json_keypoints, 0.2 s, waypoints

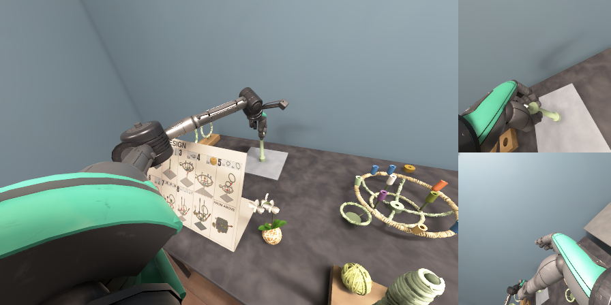R 471 -222 535, 12 99 4, 99 -12 -5, 96, tips 15 -12 123, 21 106 124, 4 106 125, -13 107 122, -28 104 102. L 632 470 154, -1 0 -100, -86 -51 1, 8, tips 17 -35 123, 24 -57 125, 6 -59 125, -9 -40 60, -21 -39 54. Base. Head 48 28. Camera 151 69 523, 48 66 -57, 73 -67 -15
{"right": {"points": [456.4, -341.4, 530.5, 413.3, -215.5, 538.4, 528.3, -229.2, 532.5], "thumb": [15.0, -12.0, 123.1], "index": [21.1, 105.6, 124.2], "middle": [4.0, 106.3, 125.3], "ring": [-12.5, 106.7, 121.6], "little": [-28.1, 104.4, 102.2]}, "left": {"points": [633.4, 469.3, 274.2, 620.4, 462.5, 154.3, 644.5, 476.9, 154.1], "thumb": [16.8, -34.7, 123.3], "index": [23.7, -57.0, 124.8], "middle": [5.9, -58.6, 124.8], "ring": [-9.5, -40.2, 59.8], "little": [-20.9, -39.3, 54.2]}, "base": [0.0, 0.0, 0.000], "head": [0.843, 0.481]}

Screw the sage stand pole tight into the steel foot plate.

{"right": {"points": [456.5, -341.7, 530.1, 413.5, -215.8, 537.9, 528.5, -229.6, 532.0]}, "left": {"points": [631.4, 469.9, 274.6, 621.0, 468.4, 154.7, 640.9, 470.4, 154.6], "thumb": [16.3, -49.8, 118.0], "index": [22.0, -48.9, 122.1], "middle": [5.3, -50.0, 121.3], "ring": [-9.5, -40.3, 58.0], "little": [-20.9, -40.3, 52.3]}, "base": [0.0, -0.1, 0.001], "head": [0.842, 0.480]}
